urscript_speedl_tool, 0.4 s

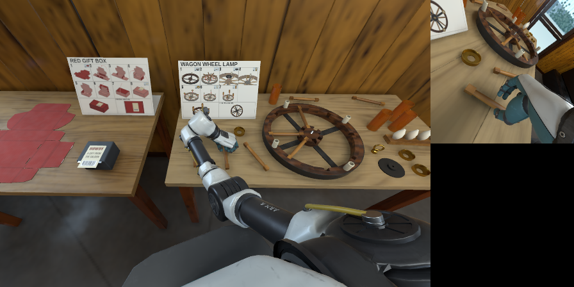R 51 662 493, 0 100 0, 100 0 8, 27, tips 15 25 125, 23 68 125, 6 68 125, -10 40 66, -21 39 60. Base. Camera 1503, 0 78 62, 100 0 0

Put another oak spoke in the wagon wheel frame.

speedl(in_tool([0.000, 0.001, 0.051, 0.00, 0.00, 0.00]), a=5)
rq_move(182)
set_thumb([0.000, 0.000, 0.000])
set_index([0.000, 0.000, 0.000])
set_middle([0.000, 0.000, 0.000])
set_ring([0.000, 0.000, 0.000])
set_little([0.000, 0.000, 0.000])
set_base([0.000, 0.000, 0.000])
